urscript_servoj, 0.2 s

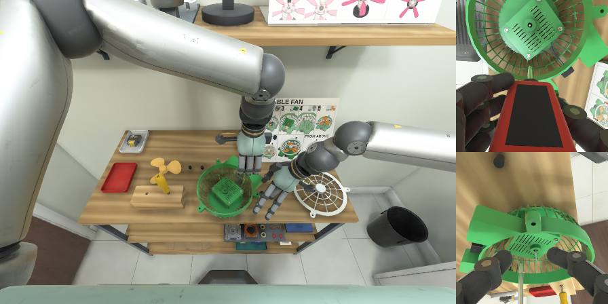R joints 90 59 -104 129 -51 -5 -10, 430 -126 154, 12 46 -88, -97 25 0, 32, tips 0 -28 145, 23 100 131, 0 22 146, -23 100 131. L joints 119 -1 -113 97 -64 24 9, 468 -62 242, 3 2 -100, 100 0 3, 36, tips 0 25 144, 23 -25 147, 0 -28 146, -23 -24 146. Torso joints 778. Base. Head 0 50. Camera 132 -2 700, 64 0 -77, 0 -100 0
servoj([1.5700, 1.0378, -1.8131, 2.2564, -0.8860, -0.0900, -0.1732]) # right
rq_move(190) # right
set_thumb([0.000, -0.028, 0.145]) # right
set_index([0.023, 0.100, 0.131]) # right
set_middle([0.000, 0.022, 0.146]) # right
set_ring([-0.023, 0.100, 0.131]) # right
servoj([2.0805, -0.0256, -1.9802, 1.7002, -1.1105, 0.4248, 0.1499]) # left
rq_move(183) # left
set_thumb([0.000, 0.025, 0.144]) # left
set_index([0.023, -0.025, 0.147]) # left
set_middle([0.000, -0.028, 0.146]) # left
set_ring([-0.023, -0.024, 0.146]) # left
set_torso([0.778])
set_base([0.000, 0.000, 0.0000])
set_head([0.0011, 0.8736])

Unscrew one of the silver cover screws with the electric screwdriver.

servoj([1.5698, 1.0347, -1.8127, 2.2549, -0.8859, -0.0888, -0.1720]) # right
rq_move(192) # right
set_thumb([0.000, -0.026, 0.145]) # right
set_index([0.023, 0.104, 0.128]) # right
set_middle([0.000, 0.024, 0.147]) # right
set_ring([-0.023, 0.102, 0.129]) # right
servoj([2.0821, -0.0238, -1.9794, 1.7017, -1.1112, 0.4254, 0.1497]) # left
rq_move(212) # left
set_thumb([0.000, -0.018, 0.118]) # left
set_index([0.023, 0.004, 0.136]) # left
set_middle([0.000, -0.015, 0.143]) # left
set_ring([-0.023, 0.004, 0.135]) # left
